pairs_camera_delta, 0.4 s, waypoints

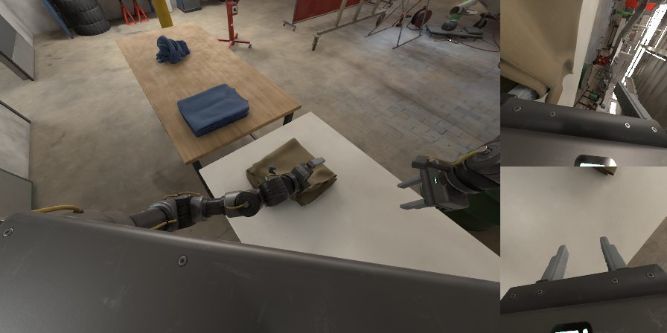R 451 85 485, -6 43 90, 27 -86 43, 55. L 227 20 616, 76 -25 60, 31 -67 -67, 110. Base. Head 8 58. Camera 658, 0 -53 -85

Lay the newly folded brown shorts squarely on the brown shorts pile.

R: position x=+0 y=+0 z=+0 | L: position x=+33 y=+18 z=-6 | base forward=+0 left=+0 turn_left=+0.0
